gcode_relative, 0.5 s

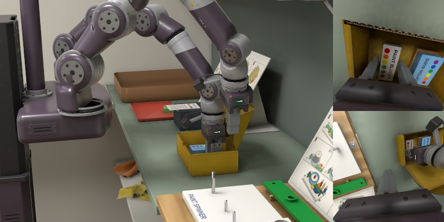R 440 -292 167, 7 26 -96, 3 96 26, 0. L 436 -128 17, 1 1 -100, 4 100 1, 54. Base. Camera -5 -1613 584, 19 95 -26, 98 -21 -2

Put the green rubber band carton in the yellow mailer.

T1 G91 G1 X0.0 Y-0.1 Z0.0 A0.0 B0.0 C0.0 S4.6
T2 G91 G1 X-1.5 Y1.8 Z57.0 A0.0 B0.3 C-0.3 S53.9
